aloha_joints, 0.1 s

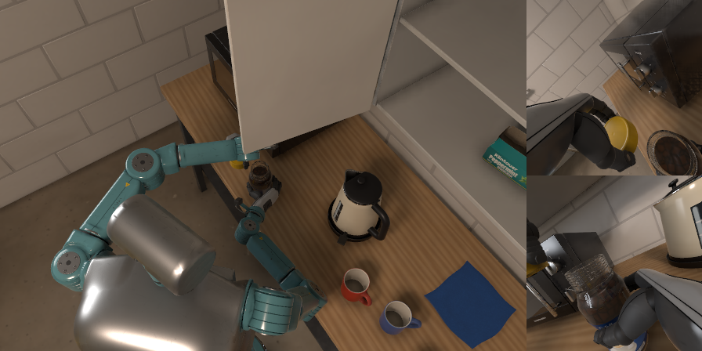R joints 26 19 -54 99 -41 -65 153, 557 -89 959, 80 49 -34, 52 -85 0, 64, tips 14 7 124, 20 85 125, 4 87 125. L joints 99 -9 -95 60 -118 100 -70, 556 -25 1090, 1 -1 -100, -73 -69 0, 59, tips 16 -9 124, 21 -82 125, 4 -83 125. Torso joints 375. Camera -227 -322 2346, 50 14 -86, 22 -98 -3
[1.727, -0.158, -1.660, 1.045, -2.060, 1.751, -1.226, 0.61, 0.016, -0.009, 0.124, 0.021, -0.082, 0.125, 0.004, -0.083, 0.125, 0.448, 0.333, -0.948, 1.734, -0.715, -1.139, 2.668, 0.66, 0.014, 0.007, 0.124, 0.020, 0.085, 0.125, 0.004, 0.087, 0.125, 0.375]

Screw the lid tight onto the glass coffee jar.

[1.721, -0.174, -1.661, 1.056, -2.052, 1.775, -1.188, 0.46, 0.017, -0.023, 0.123, 0.021, -0.074, 0.124, 0.004, -0.077, 0.124, 0.424, 0.343, -0.972, 1.768, -0.720, -1.104, 2.656, 0.51, 0.018, 0.041, 0.119, 0.020, 0.064, 0.122, 0.004, 0.074, 0.123, 0.375]
